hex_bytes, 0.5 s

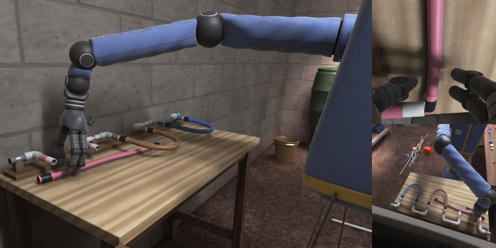R -375 352 853, -10 97 -22, 79 -5 -61, 50, tips 0 -37 177, 15 35 179, -15 35 178. Base. Camera 395, 1 24 97, 100 -4 0

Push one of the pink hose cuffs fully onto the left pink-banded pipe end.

8058018AF800800800E9A8008F77CD80071E7DA8007307DB800800800
